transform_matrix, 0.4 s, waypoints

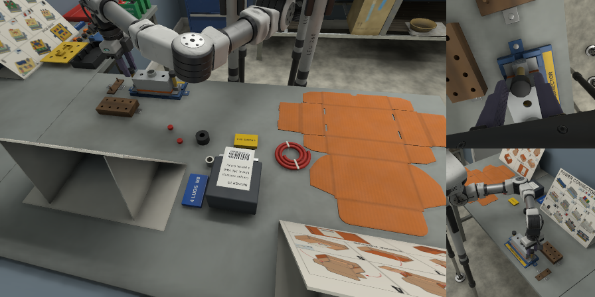R 385 -491 92, 0 0 -100, -100 6 0, 35. Base. Camera 996 -6 524, -57 -16 -81, -18 98 -7
matrix: -0.056 -0.998 0.000 0.385 -0.998 0.056 -0.001 -0.491 0.001 0.000 -1.000 0.092; gripper: 0.035
base: 0.000 0.000 0.000

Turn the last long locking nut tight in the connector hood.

matrix: 0.795 -0.607 0.002 0.385 -0.607 -0.795 0.000 -0.491 0.002 -0.001 -1.000 0.092
